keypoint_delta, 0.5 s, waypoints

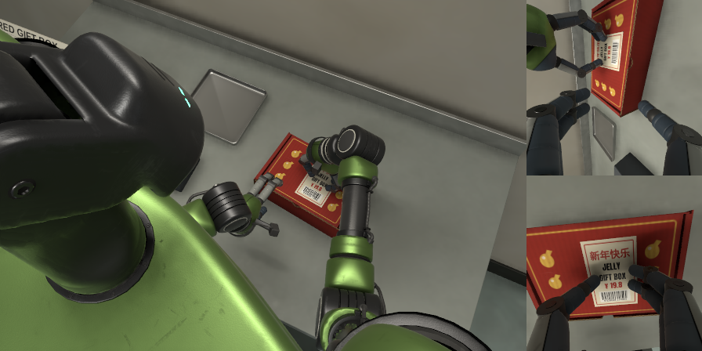R 119 1052 528, 2 100 3, 83 0 -55, 38, tips 0 -28 146, 12 28 146, -12 26 147. L -12 1011 461, 44 62 65, -34 79 -52, 67, tips 0 43 145, 12 -41 147, -12 -42 146. Base. Camera 1147, -2 89 45, 100 2 0

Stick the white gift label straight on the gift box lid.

R497508495497500502504500498t500499500i500501500m500501500 L435475512498504499501497504t500501500i500499500m500498500 B500501500
